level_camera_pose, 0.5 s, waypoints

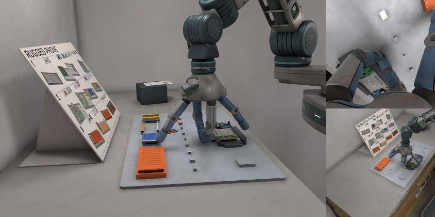R 94 259 743, 0 100 0, -28 0 96, 0, tips 0 -8 157, 115 0 145, 0 7 158, -116 0 144. Camera 286, -1 24 97, 100 4 0
R523565436500600500472500596000t500500500i500500500m500500500r500500500

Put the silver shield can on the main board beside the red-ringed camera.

R526559436500600500478500598000t500516490i487500508m500475483r513500508
